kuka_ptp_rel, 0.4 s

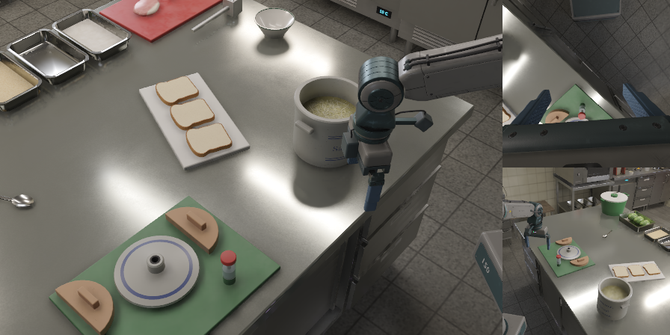R joints 11 8 -5 103 1 69 -16, 474 -112 352, 0 0 -100, 0 100 0, 110. Torso joints 592. Base. Camera 782 611 1159, -10 -69 -71, -99 13 0

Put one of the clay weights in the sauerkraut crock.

PTP_REL {A1 0.13, A2 0.24, A3 -0.08, A4 -0.22, A5 0.00, A6 0.04, A7 -0.21}
SET_base({forward 2.7, left 0.1, turn_left 2.12})
